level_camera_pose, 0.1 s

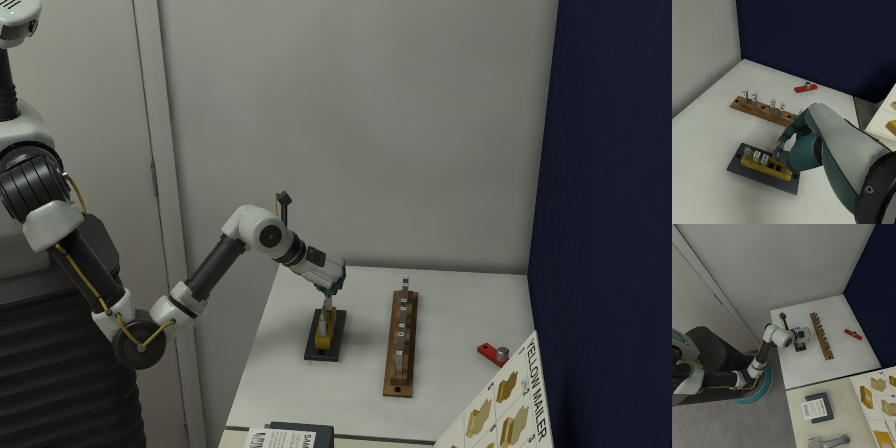R -25 946 1456, 7 92 39, 99 -1 -15, 1, tips 15 35 124, 16 58 125, 7 45 63, -10 41 57, -22 41 51. Base. Camera 1081, -1 48 88, 100 1 0
R494737614507592539599499485001t500500500i500500500m500500500r500500500l500500500 B500500500

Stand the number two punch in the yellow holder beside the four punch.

R492742614506592540599500485000t502508498i501493498r499501499l500501500
